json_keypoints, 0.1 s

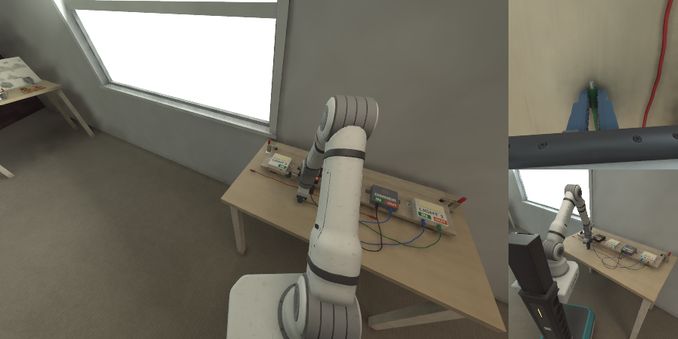R 531 -100 812, 0 0 -100, 92 -38 -1, 10. Base. Camera 5 148 1551, 71 -2 -70, -2 -100 0
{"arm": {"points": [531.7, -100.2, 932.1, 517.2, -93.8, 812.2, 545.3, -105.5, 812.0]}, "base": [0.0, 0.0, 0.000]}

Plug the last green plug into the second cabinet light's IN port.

{"arm": {"points": [531.8, -101.1, 943.8, 522.0, -96.7, 823.9, 540.9, -104.5, 823.8]}}
